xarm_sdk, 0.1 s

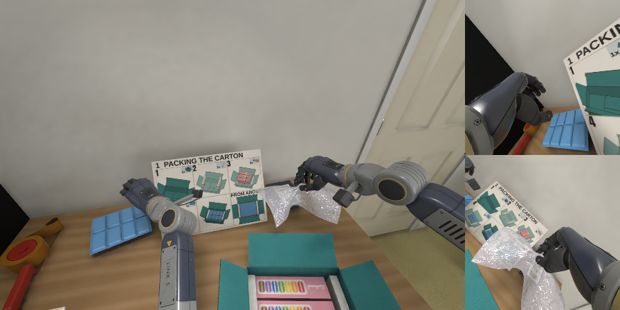R 505 -301 298, 38 15 -91, 86 31 41, 0, tips 17 40 124, 22 56 127, 3 53 126, -12 47 122, -28 49 110. L 631 177 222, 53 45 -72, -58 -43 -69, 44, tips 15 -17 124, 21 -76 125, 4 -76 125, -12 -77 122, -28 -79 109. Base. Head -11 33. Camera 121 -20 685, 82 -16 -55, -20 -98 0
right.set_servo_cartesian([504.5, -300.7, 297.7, 155.8, -0.3, 110.2])
right.set_gripper_position(0)
right.move_thumb(16.6, 39.8, 123.6)
right.move_index(22.1, 56.2, 126.9)
right.move_middle(3.2, 52.8, 125.6)
right.move_ring(-12.3, 46.6, 121.7)
right.move_little(-28.0, 48.9, 109.5)
left.set_servo_cartesian([630.7, 177.0, 222.4, -136.1, 2.1, -51.6])
left.set_gripper_position(388)
left.move_thumb(14.7, -17.4, 124.3)
left.move_index(21.3, -76.3, 125.1)
left.move_middle(4.1, -76.2, 124.8)
left.move_ring(-12.4, -77.3, 121.7)
left.move_little(-27.6, -79.1, 109.4)
base.move(0.0, 0.0, 0.0)
head.move(-11.4, 33.1)

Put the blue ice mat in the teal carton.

right.set_servo_cartesian([504.6, -300.9, 297.5, 155.8, -0.3, 110.2])
right.move_thumb(17.6, 59.1, 115.5)
right.move_index(20.0, 39.8, 120.7)
right.move_middle(4.1, 46.2, 122.4)
right.move_ring(-12.3, 46.5, 121.7)
left.set_servo_cartesian([620.2, 186.0, 169.2, -134.5, 0.9, -47.5])
left.set_gripper_position(389)
left.move_thumb(14.7, -17.8, 124.3)
left.move_index(21.3, -76.2, 125.1)
left.move_middle(4.1, -76.3, 124.9)
left.move_little(-27.6, -78.4, 109.4)
base.move(-0.2, -0.1, 0.0)
